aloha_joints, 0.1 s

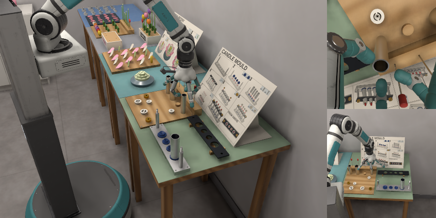R joints 34 47 97 0 36 -32, 523 -311 102, 0 0 -100, 100 -3 0, 40, tips 0 -28 132, 113 -36 129, 16 23 132, -16 22 132, -113 -36 129. Torso joints 785. Camera -178 -1219 799, 45 69 -56, 84 -54 0
[0.593, 0.814, 1.689, 0.003, 0.634, -0.564, 0.25, 0.000, -0.028, 0.132, 0.113, -0.036, 0.129, 0.016, 0.023, 0.132, -0.016, 0.022, 0.132, -0.113, -0.036, 0.129, 0.785]

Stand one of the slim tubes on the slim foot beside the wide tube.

[0.595, 0.844, 1.681, 0.004, 0.614, -0.566, 0.19, 0.000, -0.023, 0.132, 0.113, -0.036, 0.129, 0.013, 0.019, 0.132, -0.013, 0.018, 0.132, -0.113, -0.037, 0.129, 0.785]
